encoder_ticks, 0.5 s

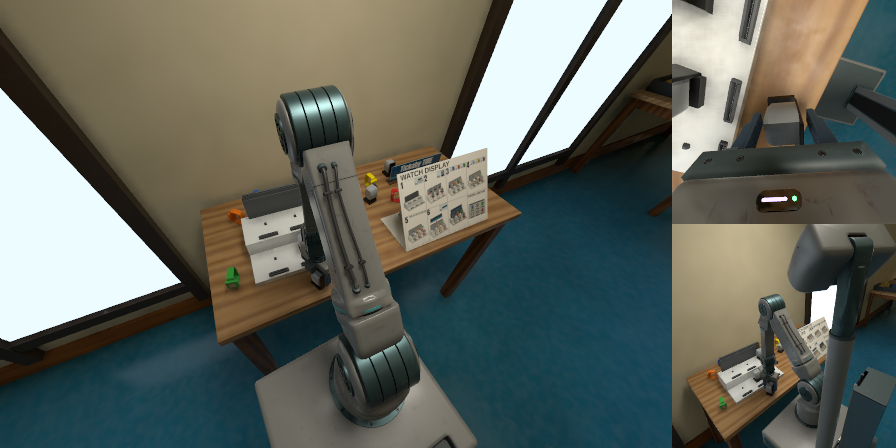R joints 5 36 -3 136 12 9 52, 399 -44 50, 0 0 -100, -94 -34 0, 63. Torso joints 597. Base. Camera -7 113 787, 59 -32 -74, -47 -88 0
2100,2454,2013,3591,2180,2151,2635,63,597,0,0,2048

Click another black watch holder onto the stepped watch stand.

2101,2454,2013,3592,2180,2151,2635,32,597,0,0,2048
